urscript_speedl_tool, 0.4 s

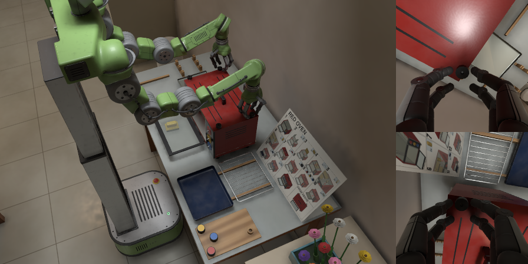R 188 1183 1095, 0 100 0, -84 0 -54, 33, tips 18 -24 147, 18 24 146, -18 24 147, -18 -24 147. L 71 1182 1427, 0 100 0, -79 0 61, 32, tips 19 24 147, 18 -25 147, -18 -24 147, -18 23 147. Base. Camera 1442, -3 77 64, 100 5 0

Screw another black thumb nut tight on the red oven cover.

speedl(in_tool([0.015, 0.031, 0.002, 0.01, 0.00, -2.08]), a=5) # right
rq_move(188) # right
set_thumb([0.000, 0.000, 0.000]) # right
set_index([0.000, 0.000, 0.000]) # right
set_middle([0.000, 0.000, 0.000]) # right
set_ring([0.000, 0.000, 0.000]) # right
speedl(in_tool([0.014, 0.031, 0.000, 0.00, -0.01, -2.09]), a=5) # left
rq_move(189) # left
set_thumb([0.000, 0.000, 0.000]) # left
set_index([0.000, 0.000, 0.000]) # left
set_middle([0.000, 0.000, 0.000]) # left
set_ring([0.000, 0.000, 0.000]) # left
set_base([0.000, 0.000, 0.000])
